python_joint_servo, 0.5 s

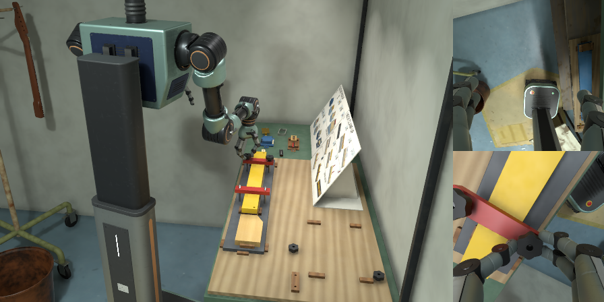R joints 15 -3 79 -3 -94 -139, 505 -214 112, 0 0 -100, -76 65 0, 26, tips 0 -22 145, 12 21 146, -12 21 146. L joints 38 -7 76 -6 -114 92, 594 181 288, 0 0 -100, 0 -100 0, 126, tips 0 75 145, 12 -74 147, -12 -74 147. Torso joints 901. Base. Camera -1102 -833 936, 83 37 -42, 41 -91 0
right.servo_j([0.268, -0.060, 1.381, -0.056, -1.648, -2.426])
right.gripper.move(0.026)
right.move_thumb(0.000, -0.022, 0.145)
right.move_index(0.012, 0.021, 0.146)
right.move_middle(-0.012, 0.021, 0.146)
left.servo_j([0.661, -0.129, 1.335, -0.111, -1.993, 1.602])
left.gripper.move(0.126)
left.move_thumb(0.000, 0.075, 0.145)
left.move_index(0.012, -0.074, 0.147)
left.move_middle(-0.012, -0.074, 0.147)
torso.move(0.901)
base.move(0.000, 0.000, 0.000)

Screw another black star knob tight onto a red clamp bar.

right.servo_j([0.259, -0.061, 1.394, -0.062, -1.647, -1.278])
right.gripper.move(0.010)
right.move_thumb(0.000, -0.002, 0.137)
right.move_index(0.012, 0.005, 0.141)
right.move_middle(-0.012, 0.005, 0.141)
